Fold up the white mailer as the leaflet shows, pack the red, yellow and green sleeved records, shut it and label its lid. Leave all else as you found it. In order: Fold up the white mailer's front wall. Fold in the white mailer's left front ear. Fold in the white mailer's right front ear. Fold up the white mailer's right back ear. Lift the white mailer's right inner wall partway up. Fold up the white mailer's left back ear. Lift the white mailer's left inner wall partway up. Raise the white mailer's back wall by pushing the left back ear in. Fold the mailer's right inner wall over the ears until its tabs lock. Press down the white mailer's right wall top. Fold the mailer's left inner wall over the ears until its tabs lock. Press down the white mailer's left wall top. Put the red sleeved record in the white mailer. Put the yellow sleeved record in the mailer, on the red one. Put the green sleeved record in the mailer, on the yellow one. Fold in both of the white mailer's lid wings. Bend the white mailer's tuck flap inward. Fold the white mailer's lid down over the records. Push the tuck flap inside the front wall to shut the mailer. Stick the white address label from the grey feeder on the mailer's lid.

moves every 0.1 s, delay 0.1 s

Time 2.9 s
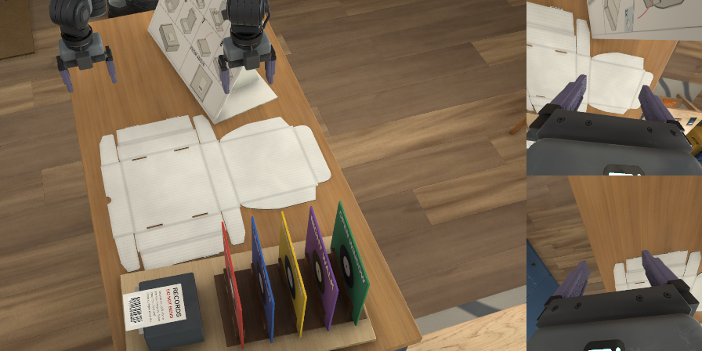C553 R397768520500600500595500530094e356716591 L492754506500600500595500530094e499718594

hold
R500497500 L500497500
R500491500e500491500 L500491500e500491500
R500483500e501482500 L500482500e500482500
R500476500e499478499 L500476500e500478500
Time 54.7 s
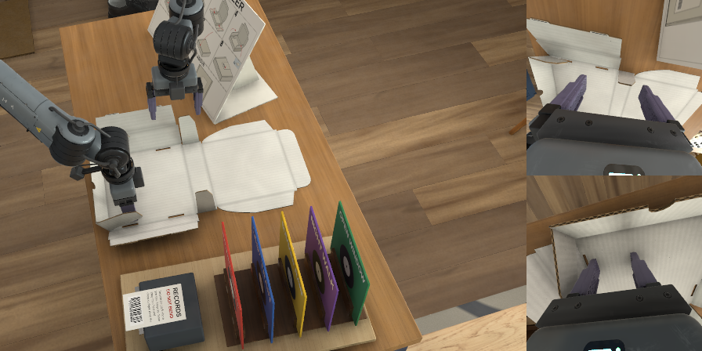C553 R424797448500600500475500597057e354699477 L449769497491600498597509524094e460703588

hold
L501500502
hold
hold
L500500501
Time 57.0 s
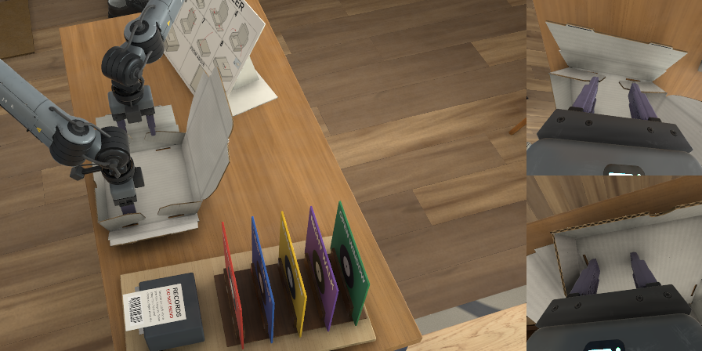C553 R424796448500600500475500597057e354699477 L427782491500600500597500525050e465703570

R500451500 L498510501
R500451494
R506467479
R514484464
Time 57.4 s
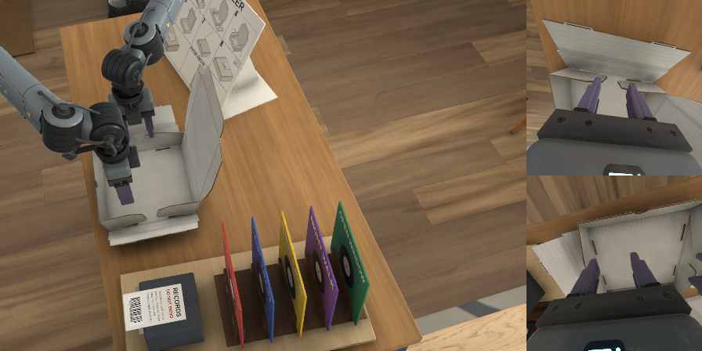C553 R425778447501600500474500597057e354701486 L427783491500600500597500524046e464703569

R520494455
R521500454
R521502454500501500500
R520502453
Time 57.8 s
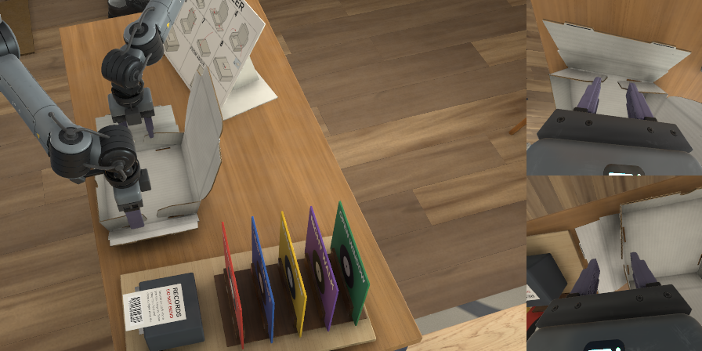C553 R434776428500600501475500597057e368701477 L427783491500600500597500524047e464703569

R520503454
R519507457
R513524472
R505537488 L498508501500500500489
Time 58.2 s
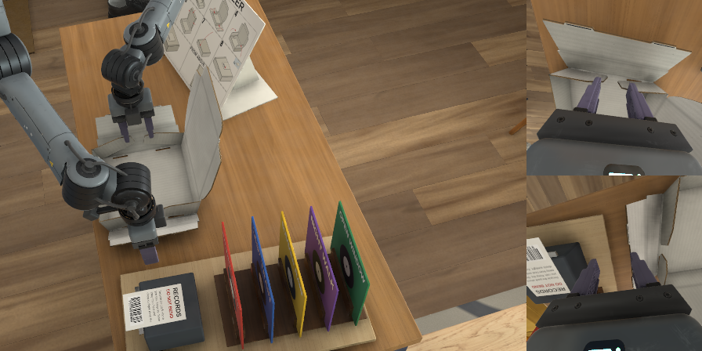C553 R444781408500600501475499597057e382693457 L427783491500600500597500524047e464703569

R497527503 L497514501
R496507510499500500500 L497519500500500501488
R495499508 L497522500
R497500504 L496523502
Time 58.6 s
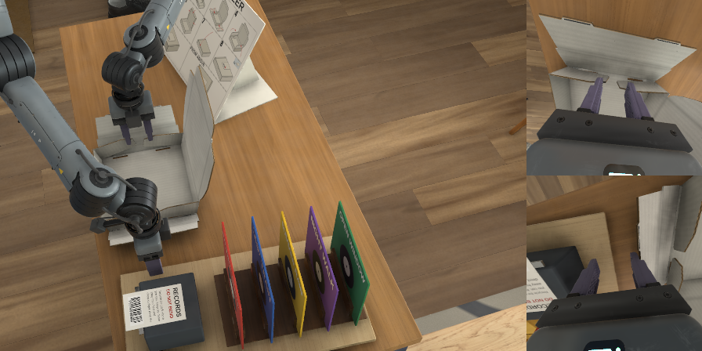C553 R444787410500600500475500597056e383692456 L427784490500600500597500524038e464703568

L497516502
hold
hold
hold
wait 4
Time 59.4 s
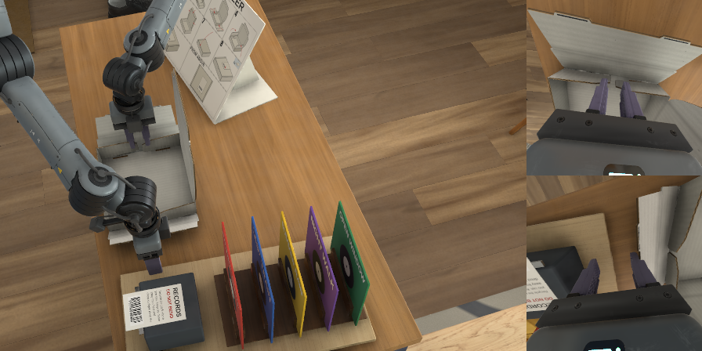C553 R443787410500600500475500597056e382693457 L427787489500600500597500524025e464703567

hold
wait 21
R496493509
R495485515
R494483517
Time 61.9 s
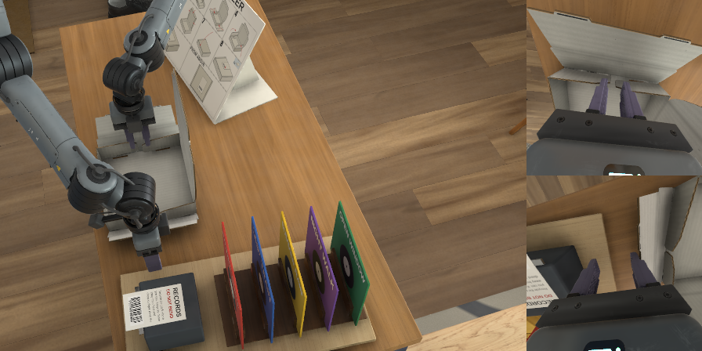C553 R443784412500600500475500597056e381694458 L427787489500600500597500524025e464703566

R494484517e491510520
R493488519
R492492521
R492494521
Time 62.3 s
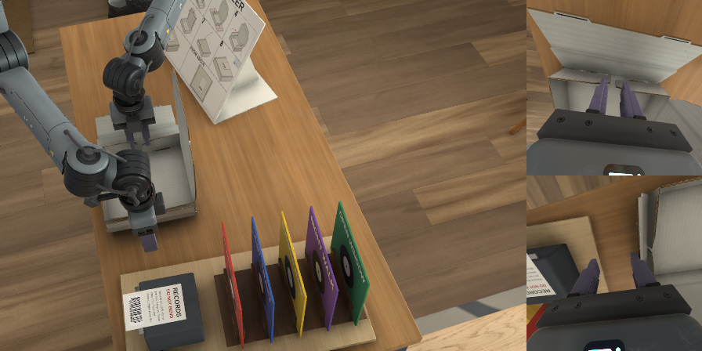C553 R441778420500600500475500597056e376698466 L427787489500600500597500524025e464703566

R493494521
R493494521
R493495521
R493501522
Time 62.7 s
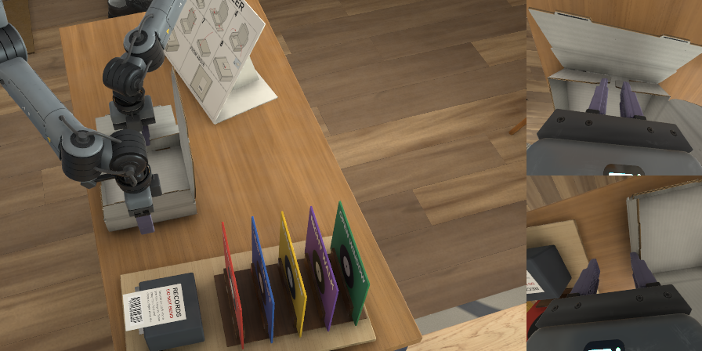C553 R438775430500600500475500597056e372701476 L427787490500600500597500524025e464703567

R493508521
R494514518
R494519517
R495522514
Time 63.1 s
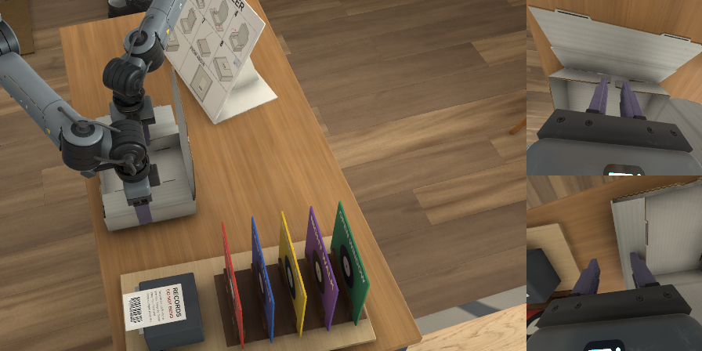C553 R437778435500600499476501597055e368701478 L427787489500600500597500524025e464703567

R496525511
R498525504
R500525499
R500525498
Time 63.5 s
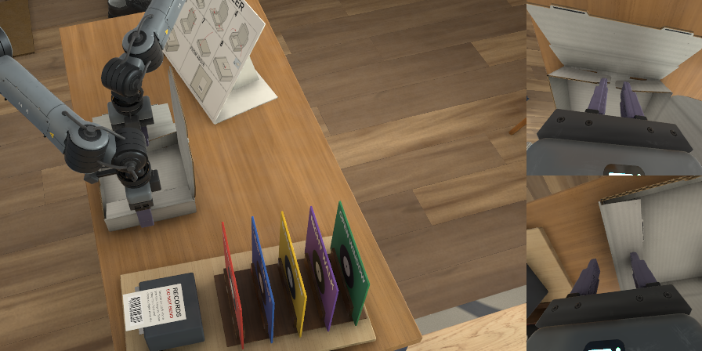C553 R436788438500600500475500597056e365701475 L426787489500600499597500524027e463703566

R499524499
R498515499496500500500
R498505500493500499500
hold
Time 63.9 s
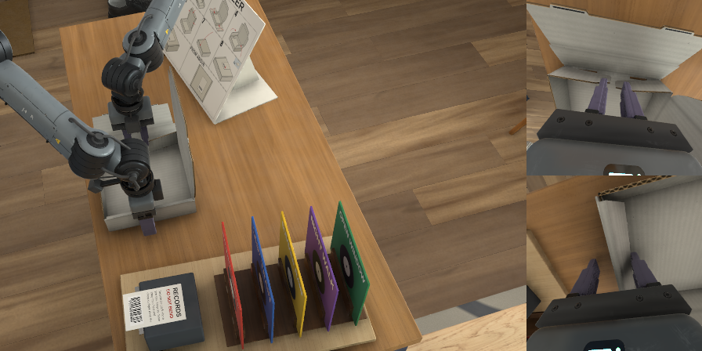C553 R436794438501600496475504597057e364700472 L426787489500600499597501524027e463703566

R499501500497501499500
hold
R500501499499500500460
R500501499500500500460
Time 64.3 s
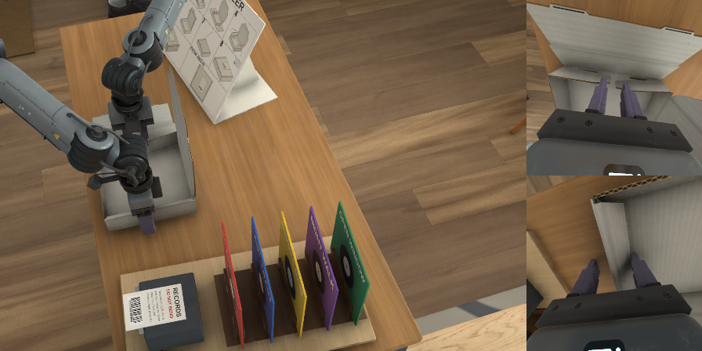C553 R436794438502600494476506597057e363699472 L426787489500600499597501524027e463703566

R500501499500500500460
hold
R500500499499500500460
R501500495499501500460
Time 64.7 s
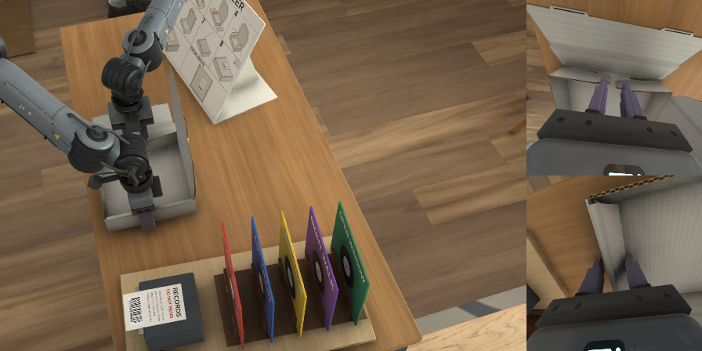C553 R436795440501600496475505597032e363699472 L425787489499600499597501524026e463703566

hold
hold
R500500495
R499501498500501501500
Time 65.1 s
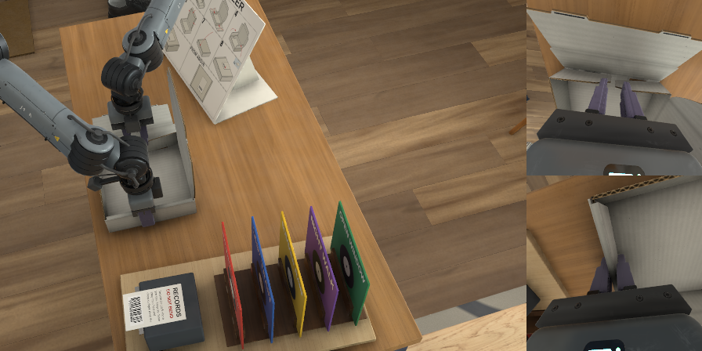C553 R436795439501600497475503597014e364700472 L425787489499600499597501524027e463703566

R499500500505501502500
R499500501506501502500
R499500501506501501500
R499500501504501501500
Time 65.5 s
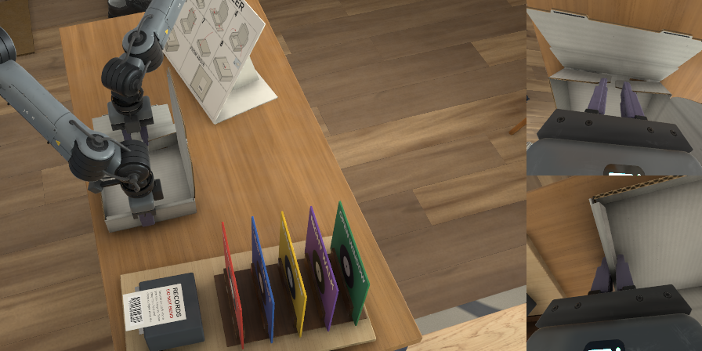C553 R436795439499600503475497597013e368700472 L425788489499600499597501524027e463703566

hold
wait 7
R499500499500501500500
R500502498496501499500
R500503497492501498500
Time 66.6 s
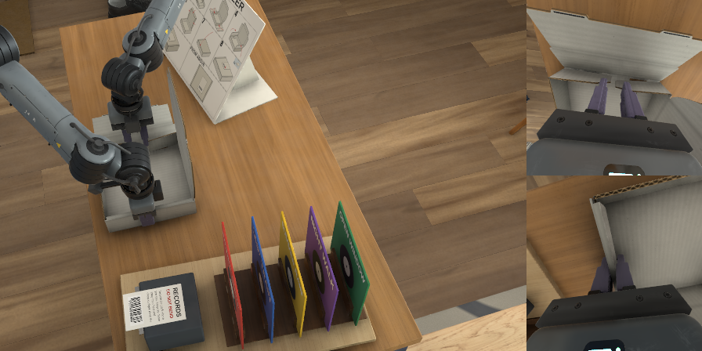C553 R436795439498600505475495597013e369700472 L425788489499600499597501524027e463703566

R500504496490501497500
R500506497490501497500
R500511498493501498500
R500516498
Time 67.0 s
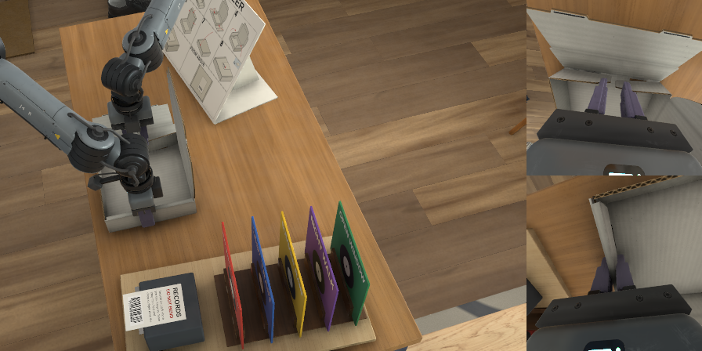C553 R436795438502600492474508596014e362699471 L425788489499600499597501524027e463703566

R499516499
R499512499
R499505499
R499500499498502500511
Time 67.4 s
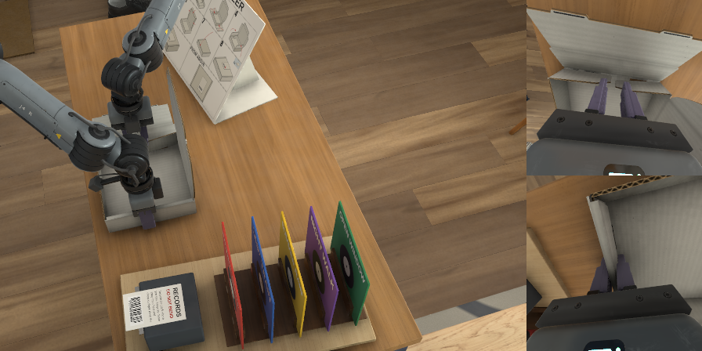C553 R436796438503600491474509596015e362699470 L425788489499600499597501524027e463703566

R499499499
hold
hold
R499500499
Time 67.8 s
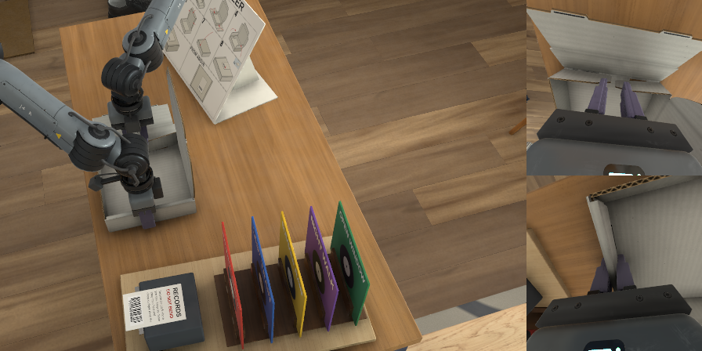C553 R436796438502600491475510596017e362699470 L425788489499600499597501524027e463703566

hold
R500498502500500500500
R500487503506500501500
R499475504511500502500
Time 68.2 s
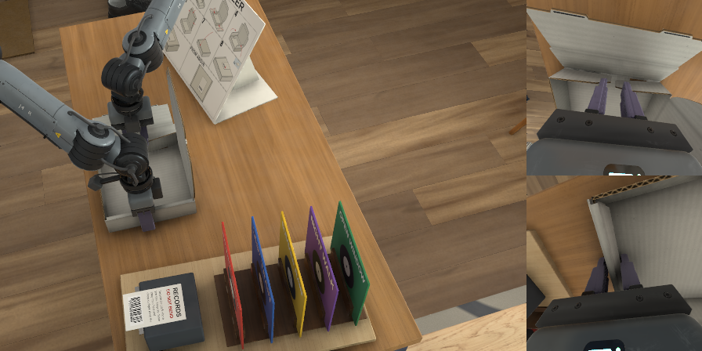C553 R436796438502599489475511596026e362699470 L425788489499600499597501524027e463703566

R499470503508500502500
R499473504
R497485510
R495498517
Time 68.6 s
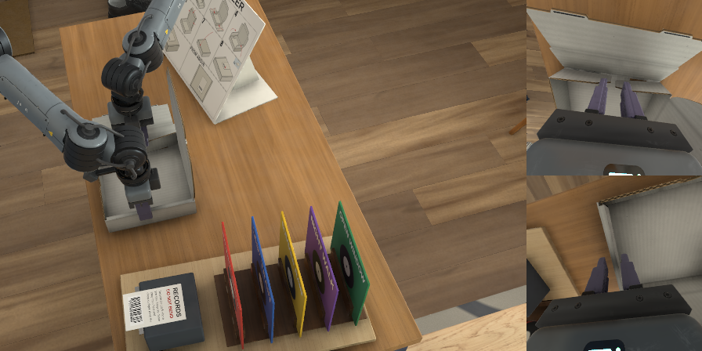C553 R436784439500600500476501597026e365701477 L425788489499600499597501524027e463703566

R497506513
R499510505
R500512500
R500514501
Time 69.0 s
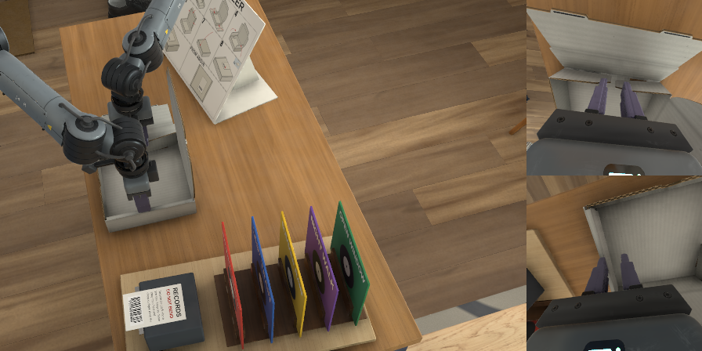C553 R435785443500600500475500597025e362701478 L425788489499600499597501524027e463703566

R499515502
R499514502
hold
hold
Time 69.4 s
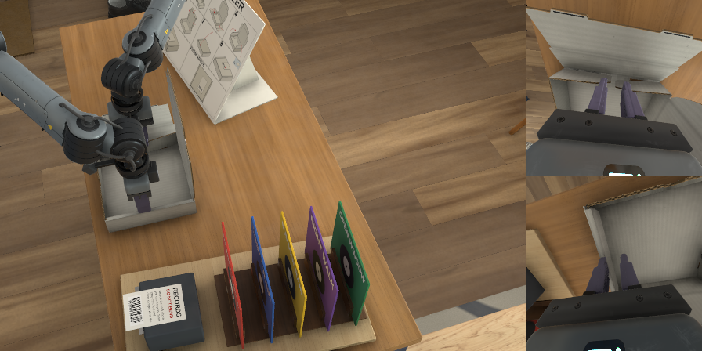C553 R435785443500600498475502597024e362701478 L425788489500600499597501524027e463703566

hold
hold
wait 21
R499503503502499500540 L502494506
R499494503502498500540 L502482506
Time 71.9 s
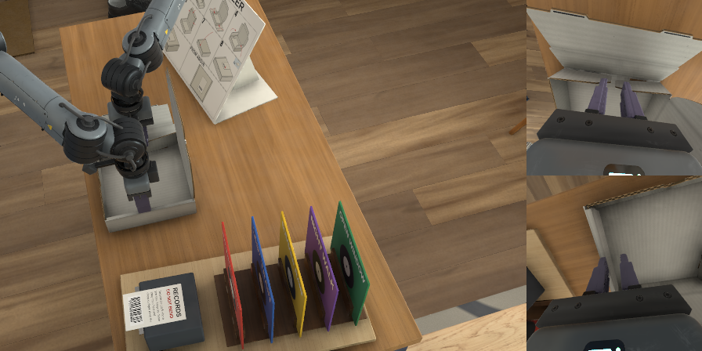C553 R435785443500600498475502597024e362701478 L425788489500600499597501524027e463703566

R499493502501498500540 L501485503
R500495499500499500540 Le505498497
R499500499501500501540 L500498499500499500522
R500501501501500500540 L500493500500493500500
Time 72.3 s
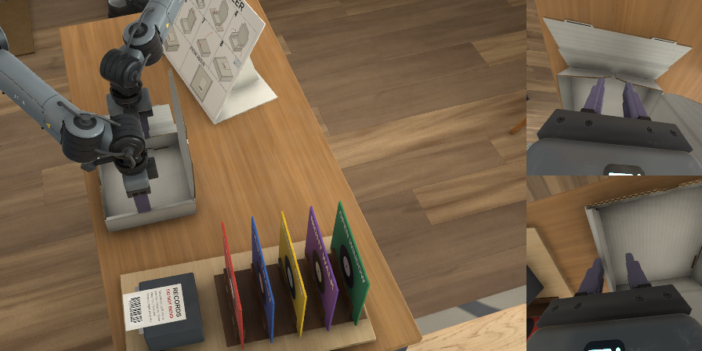C553 R434783444500600499473501596048e362701479 L425782490500600500597500524034e465703568

R500500503500500500532 L497487502500486500500
R498500503 L496485504500483500500
R500500502 L497487505500482500500
R500500502 L497490507500482500500
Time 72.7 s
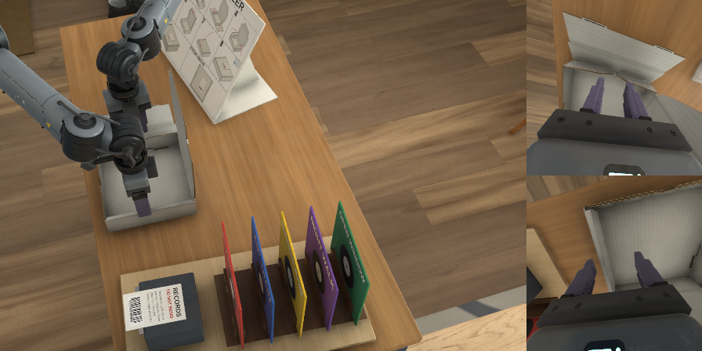C553 R434783444500600500473500596077e362701480 L425777491500600500591500541044e464703571

R499500503 L496493509500483500500
R499501503 L496496511501483500500
R499500502 L496498512501482500500
R499500502 L497500513500482500500
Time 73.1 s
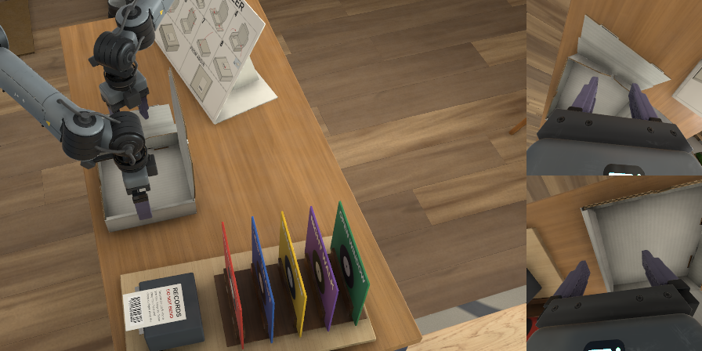C553 R434782445500600500473500596094e362701481 L423774495500600500577500564056e464704575

R500500503 L497501514500483499500
R500500503 L496501514500483499500
R499500502 L496500514500482500500
R499500502 L496500514500482500500
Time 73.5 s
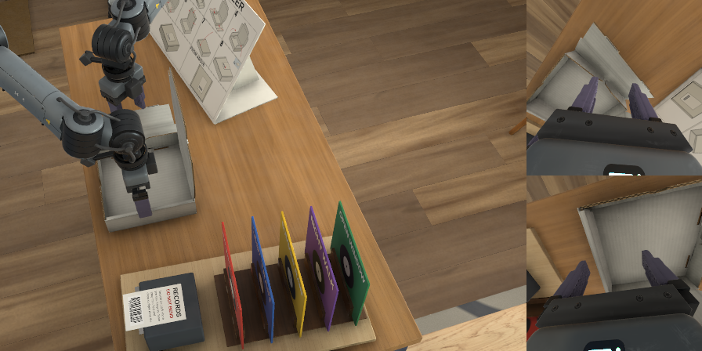C553 R434782446500600500473500596094e361701481 L422773501500600500557500582056e465704578

R499502502 L496501514500483500500
R500516502 L496501514500483500500
R500533502 L496501515500483500500
R499533501498500499500 L496500515500483500500
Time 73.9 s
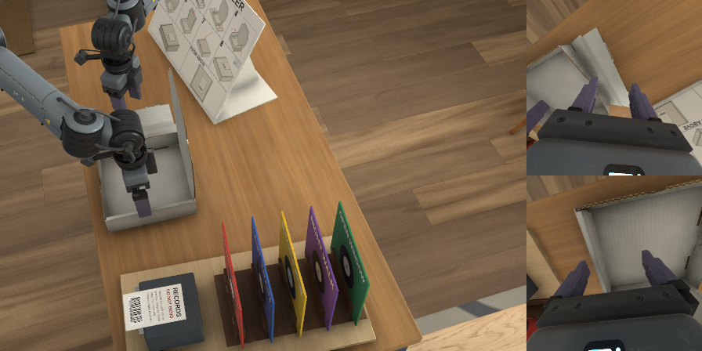C553 R433785448500600500474500596094e360701480 L420773507500600500533500594056e466703582

R499525502497500499500 L496500514500482500500
R499518502498500499500 L496501514500482500500
R500514501 L496501514500483500500
R500509500 L496500514500483500500
